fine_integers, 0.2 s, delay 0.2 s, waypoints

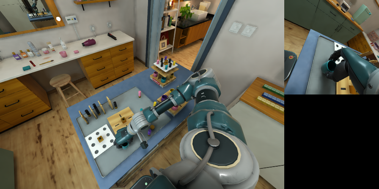R 360 -103 54, -1 0 -100, 35 94 0, 38, tips 15 19 124, 24 72 125, 6 73 125, -10 40 64, -21 39 58. Base. Head -39 48. Camera 157 -55 717, 50 -42 -76, -63 -78 2
35985,-10337,5413,-5624,-30856,22,3798,1515,1931,12417,2399,7168,12526,622,7290,12491,-1017,4047,6413,-2104,3932,5788,0,0,0,-6832,8367

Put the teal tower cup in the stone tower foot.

36760,-10968,8413,-5478,-30868,-1,2182,1699,4314,11817,2196,5964,12237,622,6199,12114,-1017,4047,6213,-2090,3929,5538,0,-39,0,-6829,8369
